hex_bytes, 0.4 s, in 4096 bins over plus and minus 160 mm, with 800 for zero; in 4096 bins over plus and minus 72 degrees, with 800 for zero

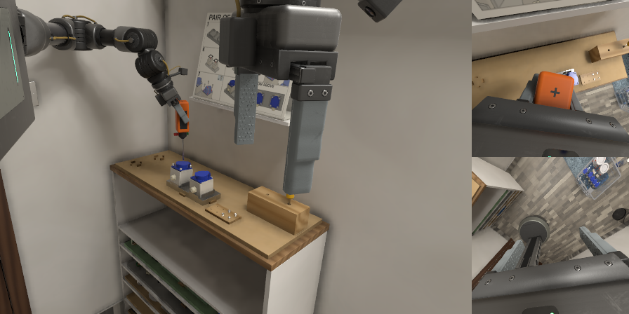R 34 103 291, 0 100 0, 32 0 -95, 110. L -168 291 1141, 49 86 17, 33 0 -94, 42. Base. Camera 570, 2 35 94, 100 -5 0

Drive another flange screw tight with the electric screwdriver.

8008008008008008000007FE7878377E67F782EB60800800800
